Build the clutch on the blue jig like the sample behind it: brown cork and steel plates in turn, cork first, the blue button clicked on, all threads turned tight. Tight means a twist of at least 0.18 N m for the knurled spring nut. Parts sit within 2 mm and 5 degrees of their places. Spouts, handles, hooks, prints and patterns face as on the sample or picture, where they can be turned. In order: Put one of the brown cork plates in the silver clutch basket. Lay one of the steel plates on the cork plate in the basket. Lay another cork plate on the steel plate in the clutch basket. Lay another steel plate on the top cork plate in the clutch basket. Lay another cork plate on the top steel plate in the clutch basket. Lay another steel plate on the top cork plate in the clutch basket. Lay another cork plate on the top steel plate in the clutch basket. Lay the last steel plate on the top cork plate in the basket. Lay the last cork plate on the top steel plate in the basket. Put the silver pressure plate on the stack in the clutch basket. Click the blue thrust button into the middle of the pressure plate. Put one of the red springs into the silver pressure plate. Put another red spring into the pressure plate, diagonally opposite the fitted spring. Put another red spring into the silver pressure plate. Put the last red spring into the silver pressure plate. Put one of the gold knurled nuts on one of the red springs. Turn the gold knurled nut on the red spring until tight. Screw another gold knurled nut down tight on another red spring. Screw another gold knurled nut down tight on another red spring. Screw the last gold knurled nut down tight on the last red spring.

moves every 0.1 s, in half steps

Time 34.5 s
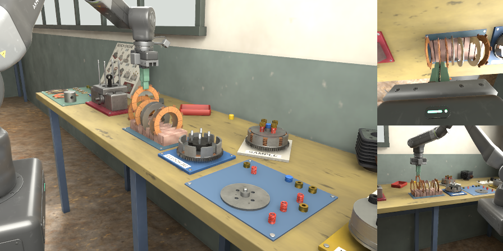C518 R465549511500600500562500422002e430449436

R503394492503500501500
R513404478509502504500
R525418461518506509500
R536452446526508512500
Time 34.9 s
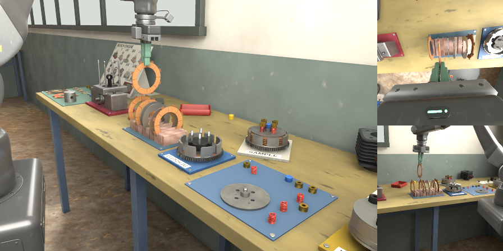C518 R468529507496600507560508421002e430439425

R542488436530508514500
R544512433530510516500
R546518432530510516500
R544518433530508516500
